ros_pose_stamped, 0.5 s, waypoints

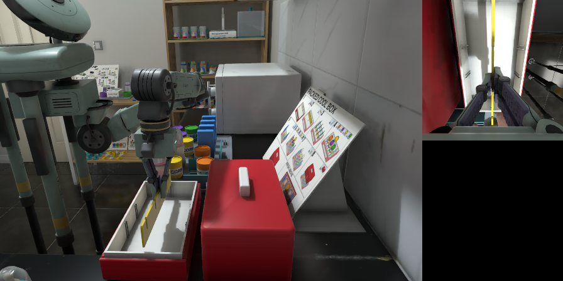R 455 -381 101, -2 -5 -100, -99 17 1, 3. Base. Camera 514 -997 451, 10 93 -35, 99 -12 -3
pose: {position: {x: 0.4549, y: -0.3812, z: 0.1007}, orientation: {x: 0.645, y: -0.764, z: 0.011, w: 0.023}}
gripper: {position: 0.0030}
base: {forward: 0.0000, left: 0.0000, turn_left: 0.000}

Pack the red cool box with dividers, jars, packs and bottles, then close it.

pose: {position: {x: 0.4547, y: -0.3803, z: 0.0944}, orientation: {x: 0.645, y: -0.764, z: 0.009, w: 0.023}}
gripper: {position: 0.0000}
base: {forward: -0.0002, left: 0.0001, turn_left: 0.000}
